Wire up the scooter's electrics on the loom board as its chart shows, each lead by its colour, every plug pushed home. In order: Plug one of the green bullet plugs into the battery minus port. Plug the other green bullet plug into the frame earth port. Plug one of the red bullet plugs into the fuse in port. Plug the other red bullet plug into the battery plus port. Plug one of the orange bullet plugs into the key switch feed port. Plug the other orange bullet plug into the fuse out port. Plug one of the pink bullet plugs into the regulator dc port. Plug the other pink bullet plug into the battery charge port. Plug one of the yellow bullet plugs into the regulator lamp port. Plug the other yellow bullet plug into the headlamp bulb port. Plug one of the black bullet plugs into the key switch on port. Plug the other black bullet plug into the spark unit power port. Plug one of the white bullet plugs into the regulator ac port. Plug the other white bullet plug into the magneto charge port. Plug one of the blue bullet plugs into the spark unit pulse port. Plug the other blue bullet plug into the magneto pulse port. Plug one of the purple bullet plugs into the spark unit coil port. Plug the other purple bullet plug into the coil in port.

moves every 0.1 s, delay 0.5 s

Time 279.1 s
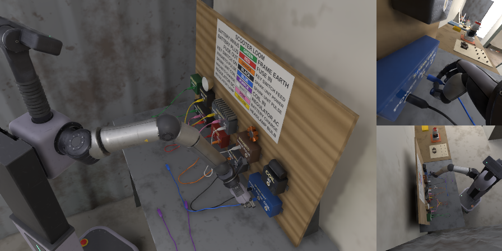C540 R566750424548587515531500405002t514527590i516547592m505537556r492536549e486659431

Rt502506498i501494498m500501498
Ri501494497r500501498
Rt502507498i501493497m500501498
hold
R501498502501500499500t502509496i502491495
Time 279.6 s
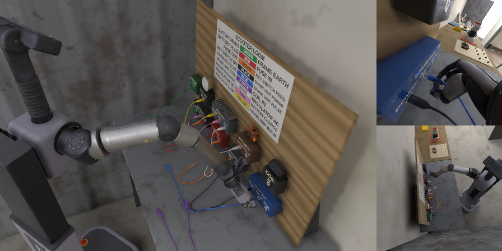C540 R566750424548586515531499405002t514528590i515547592m505537555r492536549e486659431

R501498502503500492500t503517491i503485490m500499501r500499501
R501499501505500485500t504524484i505479482
R500500502507500479500
R500500502508500477500t505524484i505478481m500501500r500500499
R501500504507499482500m500501499
R503499505
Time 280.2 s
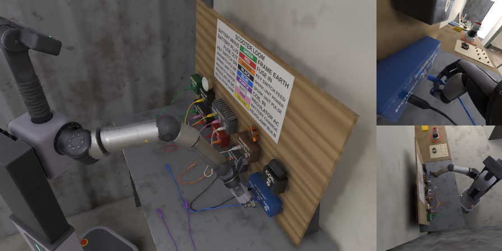C540 R566750424549586516531500405002t514528590i516547592m505538553r492536547e486659432

R505498507502499494500
R506498508
R506498508t506524483i506477481
R507498509
R509498510
